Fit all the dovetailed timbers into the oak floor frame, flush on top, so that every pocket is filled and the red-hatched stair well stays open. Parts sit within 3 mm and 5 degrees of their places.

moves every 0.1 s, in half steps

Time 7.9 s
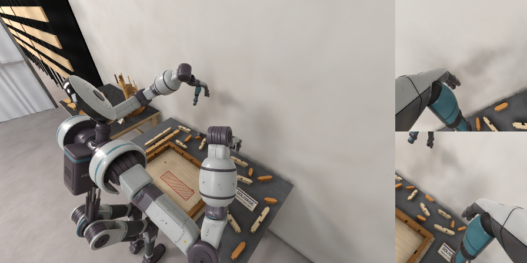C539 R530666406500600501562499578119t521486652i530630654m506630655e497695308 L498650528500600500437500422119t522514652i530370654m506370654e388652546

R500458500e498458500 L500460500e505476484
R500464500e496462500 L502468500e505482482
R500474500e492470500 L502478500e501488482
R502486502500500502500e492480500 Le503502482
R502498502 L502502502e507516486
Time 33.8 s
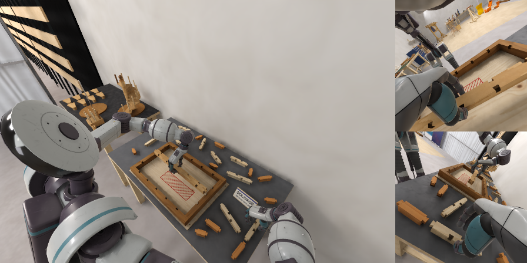C539 R565751357500600500428500570036t521529653i533586655m509586654e536654254 L451742451502600498569500572028t521466652i534418654m509418654e366664486

hold
R498498498502500500500
hold
hold
hold
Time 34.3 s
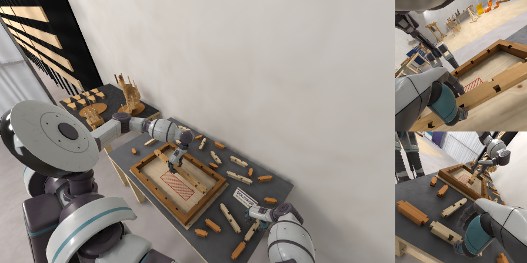C539 R565751357500600500428499570036t521529653i533586655m509586654e535654253 L451742451502600498569500572028t521466652i534418654m509418654e366664486

R500510498 L498496496502496498500
R500520498 L498494494502494498500
R498526498 L498498494
R500526500 L498506498
R500524500 L498516500
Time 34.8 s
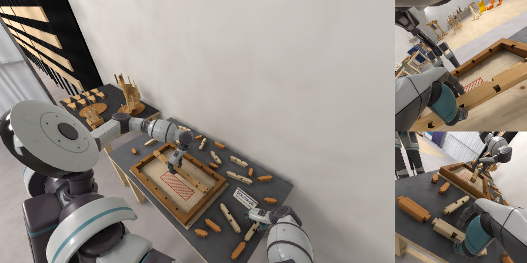C539 R565756356499600500428499570036t521529653i533586655m509586654e536656254 L450743450502600499567499574028t521466652i534418654m509418654e365665486

R500520500 L500518502
R500512500 L498512504
R500508500 L494504506
L496502502504500502500
L500506498506500504500
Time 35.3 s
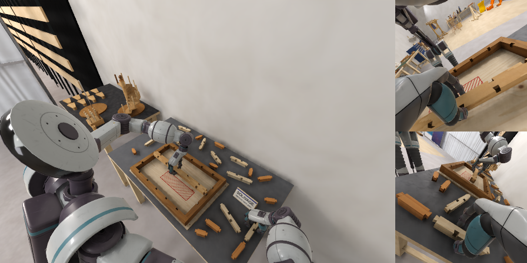C539 R565759357500600500428499570036t521529653i533586655m509586654e536657255 L450746451501600501567498574028t521466652i534418654m509417654e365666486

L502508498
L502508498
hold
hold
hold
hold
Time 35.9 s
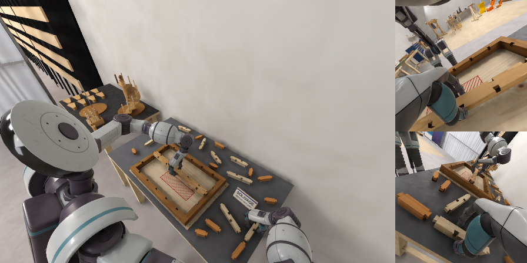C539 R565759357500600500428499570036t521529653i533586655m509586654e536657255 L450748450500600502567498574028t521466652i534418654m509417654e366667485

hold
L502498500
L502498500500498500500
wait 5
Lt503479494i499510497
L502498500500498500500
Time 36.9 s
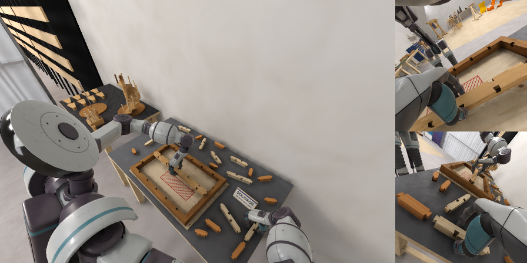C539 R565759357500600500428499570036t521529653i533586655m509586654e536657255 L450748451500600502566498575028t521466652i534418654m509417654e367667485

hold
hold
L500496500
hold
hold
hold
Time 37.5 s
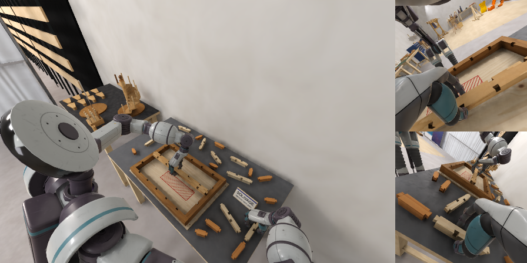C539 R565759357500600500428499570036t521529653i533586655m509586654e536657255 L450748451500600502566499575028t522466653i534418654m509418654e367667485

L500498500500498500500
hold
L500498498500498500500
hold
hold
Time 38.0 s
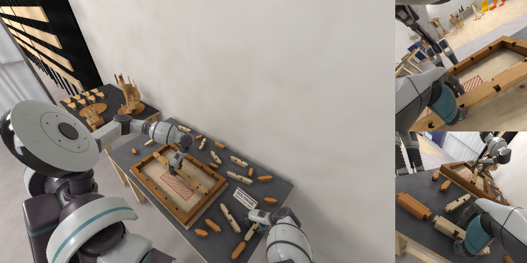C539 R565759357500600500428499570036t521529653i533586655m509586654e536657255 L450748451500600502565499576028t522466653i534418654m509418654e366667485

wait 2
L498498498500502500500
L498498498500506500500
hold
L500496500
hold
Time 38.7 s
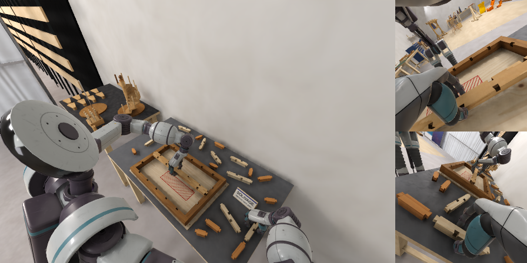C539 R565759357500600500428499570036t521529653i533586655m509586654e536657255 L450748451500600502567499574028t522466653i534418654m509418654e367667485

hold
hold
L500498500500502500500
hold
L500504500500502500500
L500510500e506498500
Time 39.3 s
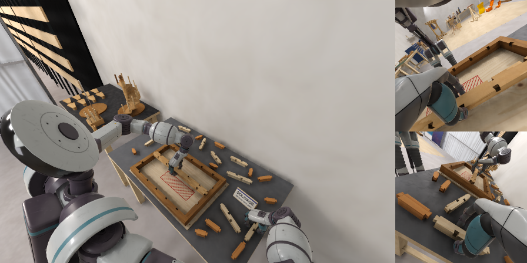C539 R565759357500600500428499570036t521529653i533586655m509586654e536657255 L450749451500600502568499574028t522466653i534418654m509418654e367668485

L500514500
L500510500
L500506500
hold
hold
